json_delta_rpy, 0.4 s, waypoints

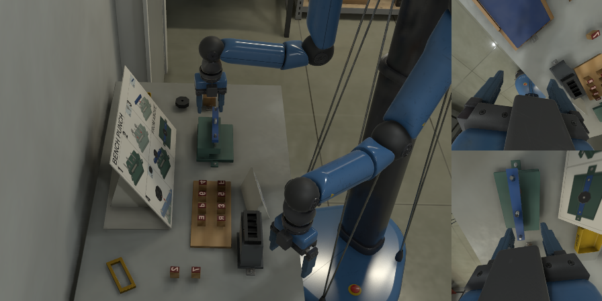R 330 -390 129, 0 0 -100, 83 -56 0, 57. L 594 215 198, 0 0 -100, 0 -100 0, 94. Base. Camera 1352 772 1430, -50 -52 -69, -75 66 4

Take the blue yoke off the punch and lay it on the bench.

{"right": {"position": {"x": 7.2, "y": 35.9, "z": -25.5}, "rotation": {"roll": 0.2, "pitch": 0.0, "yaw": -7.0}}}
